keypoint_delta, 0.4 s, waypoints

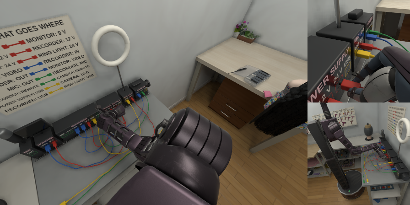R -237 644 449, -37 77 52, 79 -3 62, 1, tips 12 30 104, 13 48 106, 6 37 53, -9 36 47, -18 35 43. Base. Head -59 52. Camera 702, 0 79 62, 100 0 0

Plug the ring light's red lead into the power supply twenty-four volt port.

R493500506503499502496499497t508533482i508466478m500500501r500500500l500500500 B500500500
